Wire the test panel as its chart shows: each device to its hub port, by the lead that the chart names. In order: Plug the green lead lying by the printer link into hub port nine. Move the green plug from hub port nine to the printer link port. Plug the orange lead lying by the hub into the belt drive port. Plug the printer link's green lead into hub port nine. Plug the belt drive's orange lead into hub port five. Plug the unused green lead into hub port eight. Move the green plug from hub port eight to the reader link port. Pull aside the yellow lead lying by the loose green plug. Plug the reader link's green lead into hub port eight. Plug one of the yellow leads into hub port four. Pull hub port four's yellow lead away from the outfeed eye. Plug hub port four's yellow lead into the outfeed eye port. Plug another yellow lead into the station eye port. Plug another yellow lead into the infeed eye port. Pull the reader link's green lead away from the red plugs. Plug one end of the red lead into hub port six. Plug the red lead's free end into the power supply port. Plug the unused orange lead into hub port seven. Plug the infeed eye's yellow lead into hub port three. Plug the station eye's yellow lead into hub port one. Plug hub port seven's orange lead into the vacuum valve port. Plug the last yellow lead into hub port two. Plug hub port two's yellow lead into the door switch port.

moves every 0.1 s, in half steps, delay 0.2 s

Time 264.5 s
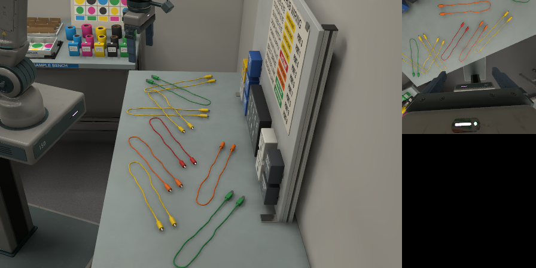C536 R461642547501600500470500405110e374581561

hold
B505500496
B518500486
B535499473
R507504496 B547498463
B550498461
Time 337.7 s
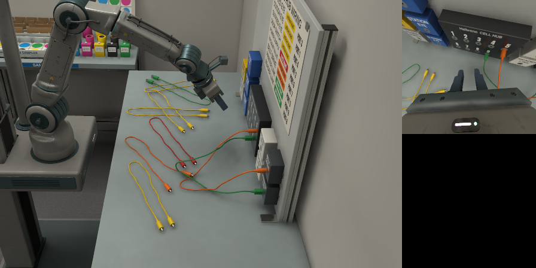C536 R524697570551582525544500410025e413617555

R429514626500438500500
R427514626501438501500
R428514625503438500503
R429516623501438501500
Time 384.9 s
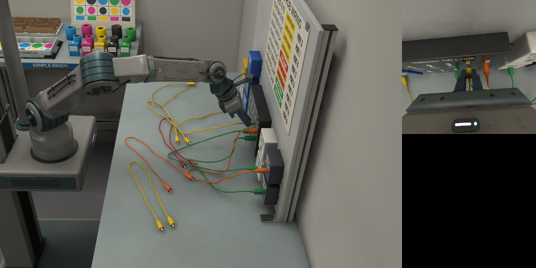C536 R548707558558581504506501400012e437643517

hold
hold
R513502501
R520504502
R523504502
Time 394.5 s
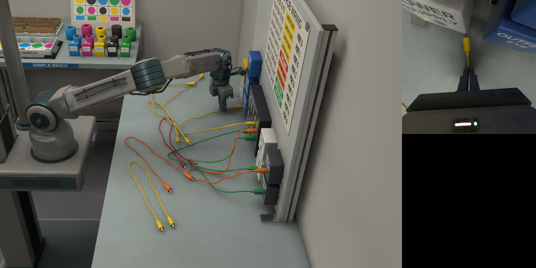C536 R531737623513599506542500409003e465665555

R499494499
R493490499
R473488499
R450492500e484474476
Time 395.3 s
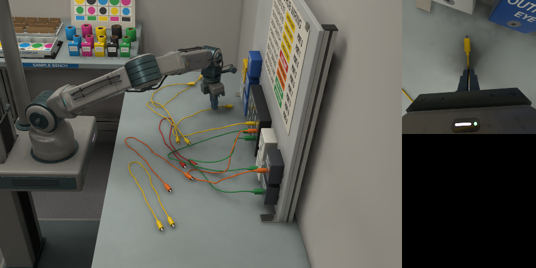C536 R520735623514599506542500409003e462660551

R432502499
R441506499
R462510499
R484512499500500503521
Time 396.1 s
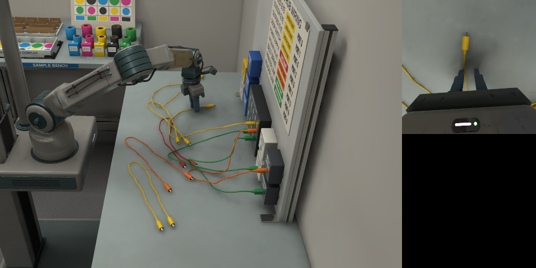C536 R503737622512599506542500409024e455650546

R500490500
R500476500
R500458500e491490495
R500452500
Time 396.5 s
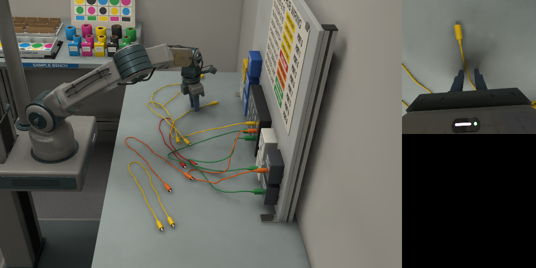C536 R503736623513599506542500409024e455650546

R500458500
R500472500
R500484500
hold
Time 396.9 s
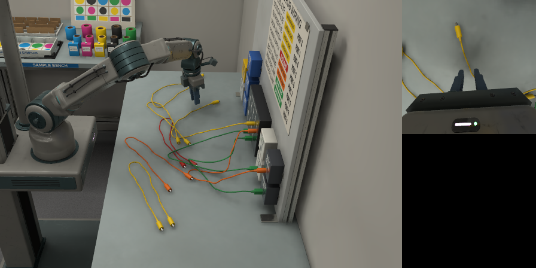C536 R502727623513599506542500409024e453647545

hold
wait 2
R501488499
R503476500501498499500
R517460511505496489500
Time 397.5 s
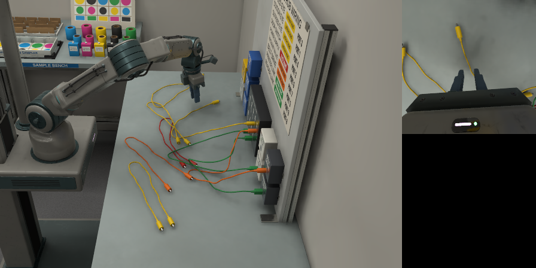C536 R503726623513599506542500409024e452646545

R536454526511492477504
R563466547518488464500e499498501
R582488559523486458500
R582518559523486458500
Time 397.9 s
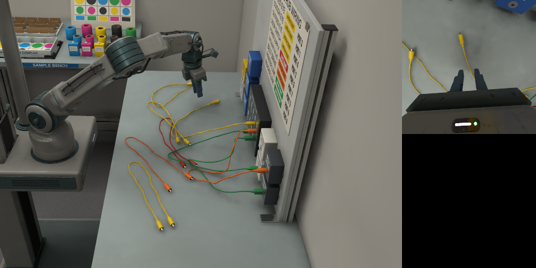C536 R506719625520597510544500410028e450644545

R566536549520488464500
R537546530515492476500
R517546514510496487503e514516502
R504534504
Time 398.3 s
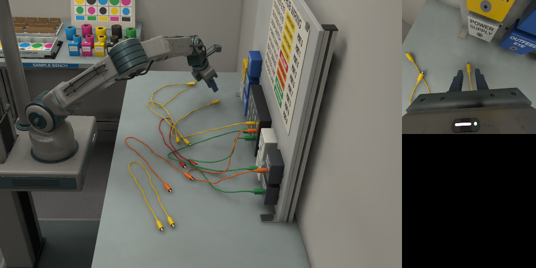C536 R521720636543586527553500415028e453647547

R501522501
hold
R500504500
hold
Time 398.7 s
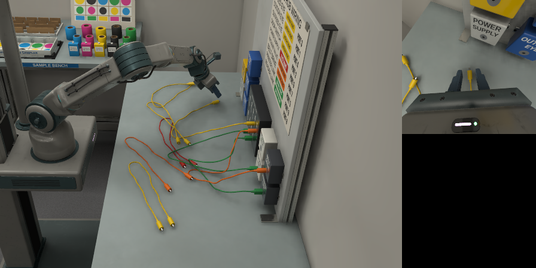C536 R524728638548582531554500416031e455649548

hold
hold
R499512499500498497497
R499524499501498496500
R499534499501500496500
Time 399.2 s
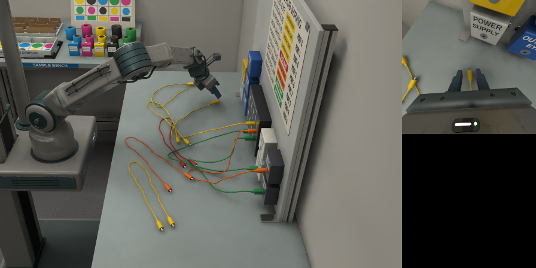C536 R524728638548582531554500416031e455649548

R499534499
R499528499501500499500
R499520499
R500510500
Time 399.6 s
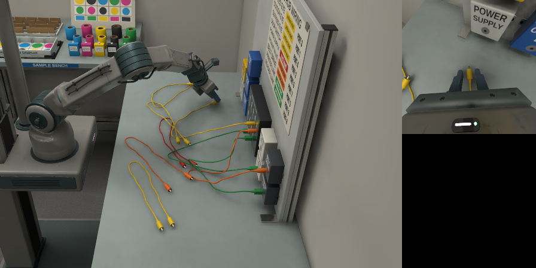C536 R523734638549581532554500416028e456650549

R500506500500500500472
R500502500
hold
hold
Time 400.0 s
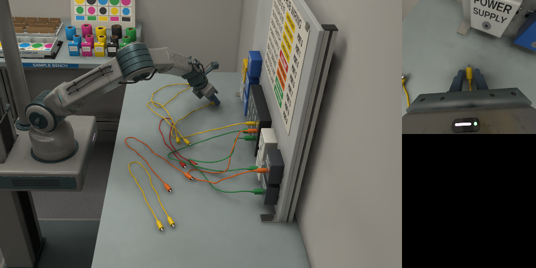C536 R523737638550581532555500416014e456651549

R500498500
R500492500
R500480500e496496496
R500458500500502500500e490488493
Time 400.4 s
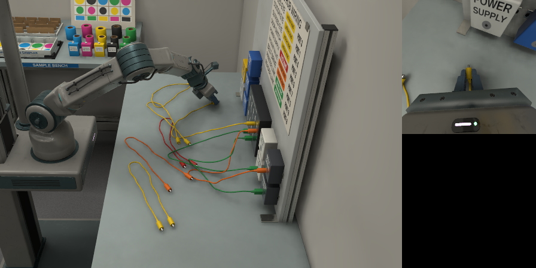C536 R523737638549581532555500416013e456651549

R500438497500504500500e483478492
R500416492500510500500e472466492
R501406479500516500500e462456491
R500422448499532501500e453448494
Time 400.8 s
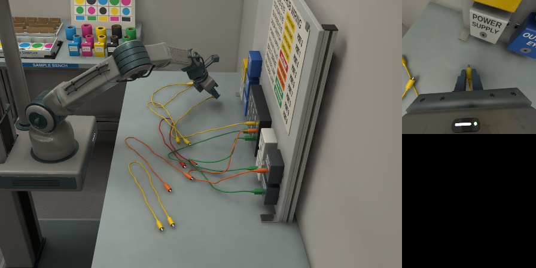C536 R523727637550581531553500415013e454648548

R504454418499548501500e452450498
R519502408499554501500e470470505
R535536414499552501500e499498510
R550554442499538501500
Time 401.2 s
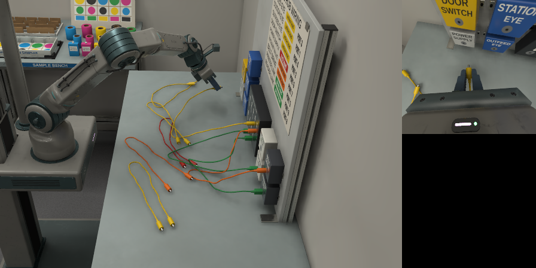C536 R524714626556581518530500405013e445638547

R554552466500522500500
R551540487500510500500
R541530495
R525518499500502500500
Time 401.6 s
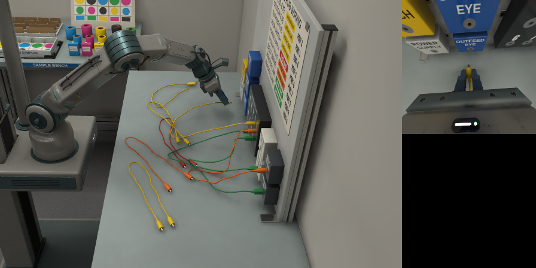C536 R534724615558582504507500400013e448641549

R514510500
R507504501
hold
hold
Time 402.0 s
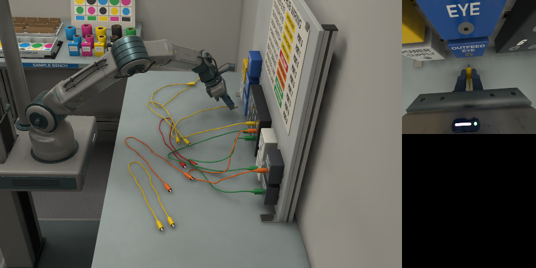C536 R539727615557582503505500400013e453646551

hold
hold
R508496497500500497500
R517492497
R521492495
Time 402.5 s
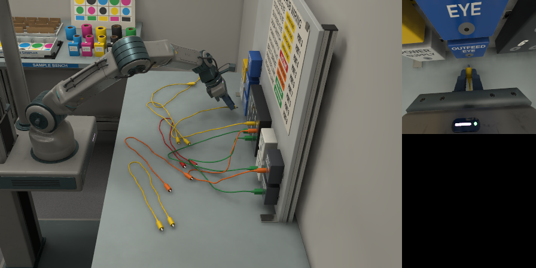C536 R539728615558582503506500400013e453646551

R520496497
R516498498501502499500
R511498500
R510498501
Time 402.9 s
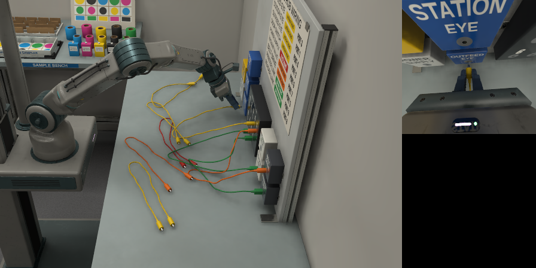C536 R543726614558581503506500400013e454648551

R510500501
R513502501
R513502501e510514498
R513502501
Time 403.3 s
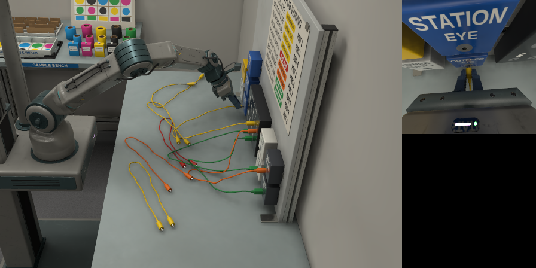C536 R545726614559581503505501400013e455649552

hold
hold
hold
R514502500
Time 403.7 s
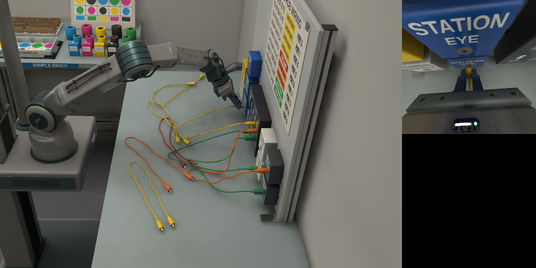C536 R546726614558581503504500400013e456650551

R520502500
R523502499
R520502500
R517502500
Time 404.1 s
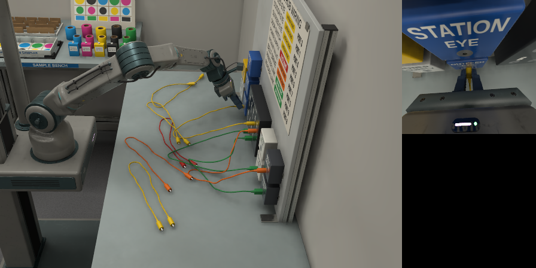C536 R547726614558581503505501400013e456651551

hold
R507500498
R499498499
R496498499
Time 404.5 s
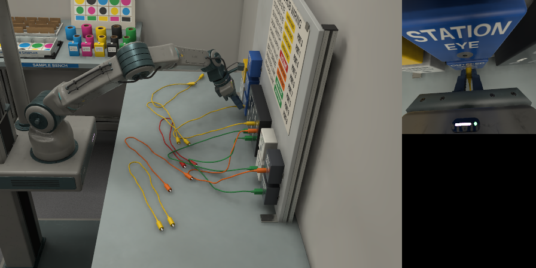C536 R547726614558582503505501400013e457651552

hold
hold
R497498497500500500512
hold
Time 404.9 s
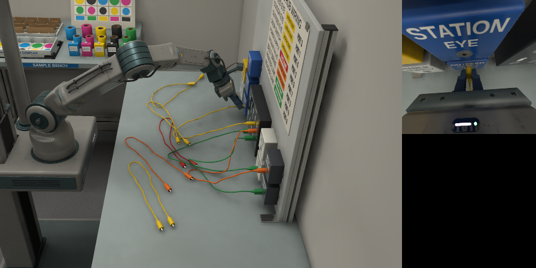C536 R547726614559581504505501400013e456650551

hold
R499500501
R499498501
R492492500
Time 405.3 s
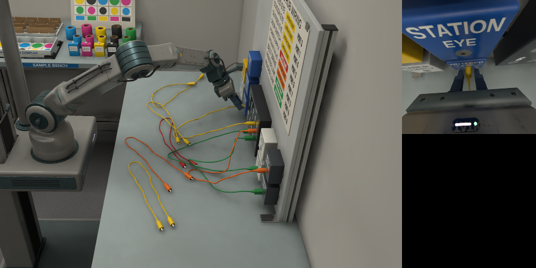C536 R547726614559581504505501400025e456650551

R483482500
R469466501
R452454504
R434446526e459452502
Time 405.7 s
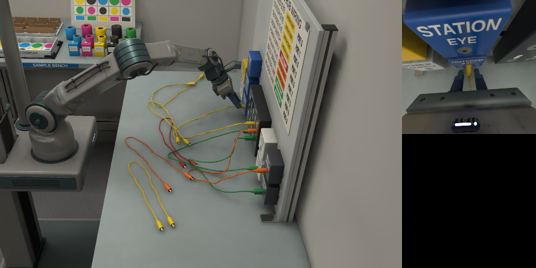C536 R544723614559581504505501400025e454648551

R422450553499502501503e462456519
R421466582e477470544
R426484604499504501500e489484564
R429494615499504501500e499496574
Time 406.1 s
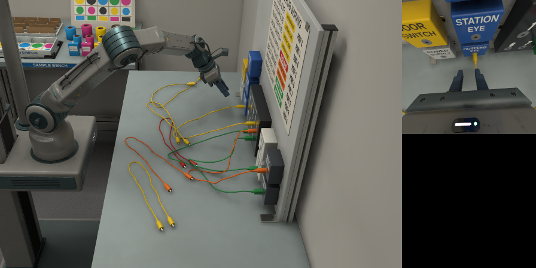C536 R531714621559581503504500400028e447639552

R429494618500506500500e502504579
R429494618e500510581
R431496616500504500503e501514583
R432508612499504501500e502520588
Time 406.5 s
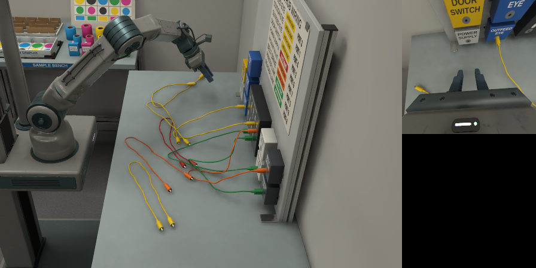C536 R516712644559581501501500400028e445637566

R437520603499504501500e503526586
R450544582e507534573
R465560557500502500500
R482562530
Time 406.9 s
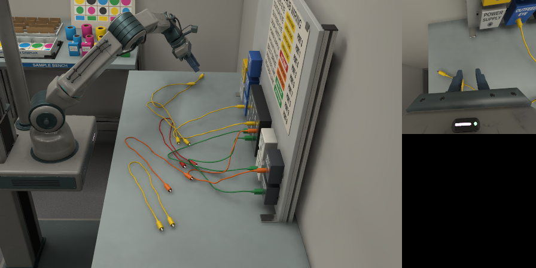C536 R502714666558581499498500400031e446641583

R492552514
R497536503
R500522500
R501510499
